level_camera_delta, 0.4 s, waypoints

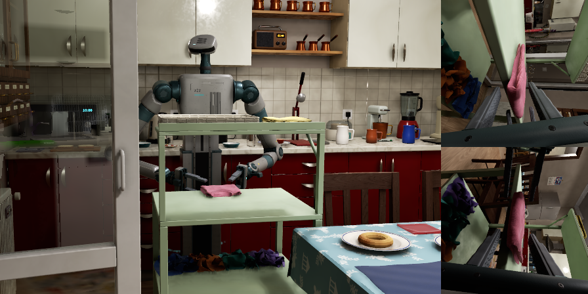R -79 490 2411, 85 14 -50, 4 -98 -21, 62. L 54 491 2440, -42 17 -89, 4 -98 -21, 62. Base. Camera 1301, 0 12 99, 100 -1 0

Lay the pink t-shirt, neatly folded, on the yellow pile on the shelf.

R499500501501500500438 L500500500501501500450 B500500500
